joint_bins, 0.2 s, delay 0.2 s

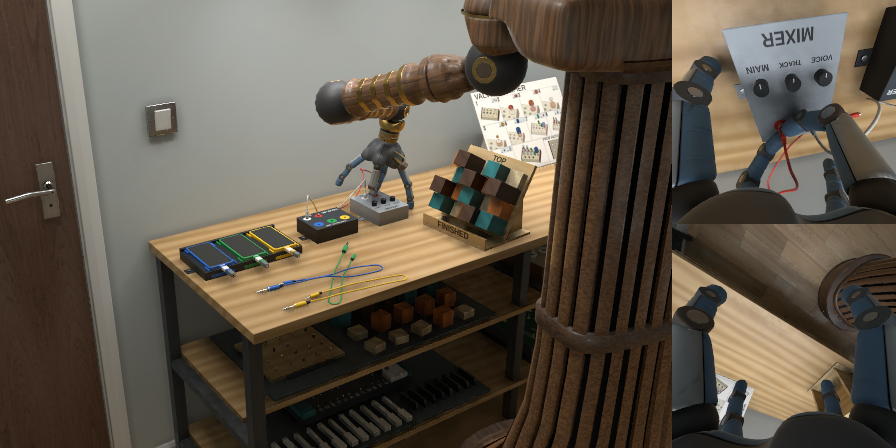R joints 100 83 -88 134 86 -96 -57, 410 -497 283, 0 0 -100, 0 100 0, 195, tips 0 -110 179, 109 0 179, 0 109 179, -109 0 179. L joints 34 72 -102 83 61 -79 15, 768 194 51, 14 16 -98, -76 64 0, 3, tips 0 10 162, 116 0 177, -3 -13 162, -116 0 177. Torso joints 404. Base. Camera -1331 1165 938, 85 -34 -39, -38 -93 -1

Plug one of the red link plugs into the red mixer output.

128 128 128 128 128 128 128 255 128 128 128 128 128 128 128 128 128 128 128 128 128 128 128 128 128 128 128 0 128 128 128 128 128 128 128 128 128 128 128 128 128 128 128 128
